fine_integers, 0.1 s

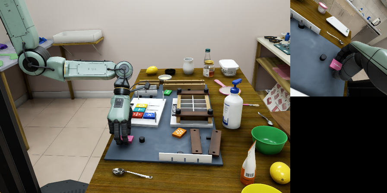R 423 -159 31, 0 0 -100, -40 -92 0, 46, tips 20 23 149, 31 88 150, 9 89 150, -13 48 80. Base. Camera 386 -961 577, 14 89 -43, 98 -19 -7
42280,-15885,3101,-30759,6353,-30,4623,1993,2333,14877,3122,8824,14964,866,8908,14983,-1332,4816,7954,0,0,0

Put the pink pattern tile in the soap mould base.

42285,-15889,2995,-30758,6352,-30,3748,1994,2831,14878,3024,8425,14964,866,8409,14983,-1334,4815,7964,22,0,1
